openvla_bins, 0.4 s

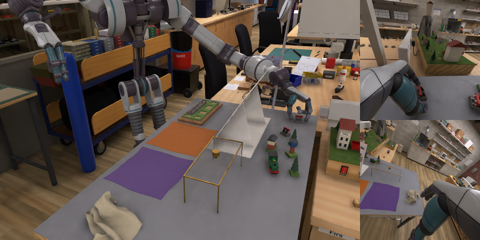R -424 -164 949, 3 90 43, 59 33 -73, 119, tips 21 -14 152, 30 130 154, 6 130 155. L 615 -13 1428, -15 98 -13, -95 -11 29, 32, tips 21 -22 153, 22 -94 155, 8 -54 93. Base. Camera 1506, -3 -90 -44

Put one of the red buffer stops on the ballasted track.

128 128 128 128 128 128 255 128 128 128 128 128 128 128 128 128 128 130 129 128 128 128 68 128 128 128 128 128 128 128 128 128 128 128 128
